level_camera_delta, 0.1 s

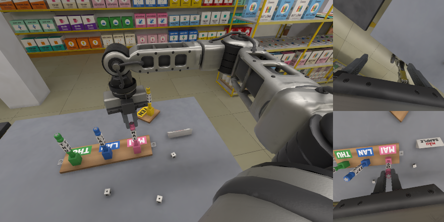R -114 331 326, 0 100 0, 94 1 35, 15. L -505 295 -51, 0 100 0, 77 0 63, 110. Base. Camera 497, 0 65 76, 100 0 0

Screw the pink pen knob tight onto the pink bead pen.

R501500498500531499485 L500500500
